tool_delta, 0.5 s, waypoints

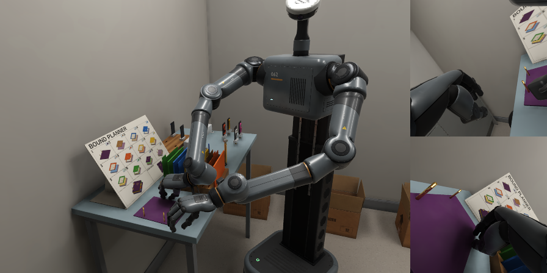R -185 617 956, -31 88 36, -92 -38 13, 8, tips 16 35 124, 25 59 125, 6 59 125, -13 40 66. L -111 560 710, -50 86 -5, 83 50 27, 26, tips 17 -26 124, 25 -68 125, 6 -68 125, -14 -68 121. Base. Camera 639, -2 35 94, 100 5 0

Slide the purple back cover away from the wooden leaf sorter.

R520508485500501500504t504497501i500500500m500500500r500500500 L500499501500500500499t500500500i500500500m500500500r500500500 B500500500
